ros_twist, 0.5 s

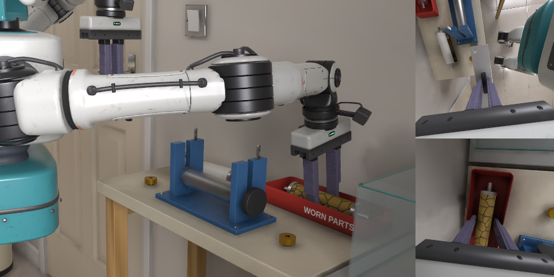R 637 -185 847, 17 5 -98, -95 -25 -18, 52. L 299 166 1031, 0 0 -100, -96 -27 0, 13. Base. Camera -11 -968 1201, 43 87 -23, 90 -43 3

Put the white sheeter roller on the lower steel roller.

right_twist: {linear: {x: -0.024, y: 0.012, z: 0.099}, angular: {x: 0.00, y: 0.00, z: 0.00}}
right_gripper: {position: 0.052}
left_twist: {linear: {x: 0.000, y: 0.000, z: 0.000}, angular: {x: 0.00, y: 0.00, z: 0.00}}
left_gripper: {position: 0.000}
cmd_vel: {linear: {x: 0.000, y: 0.000}, angular: {z: 0.000}}
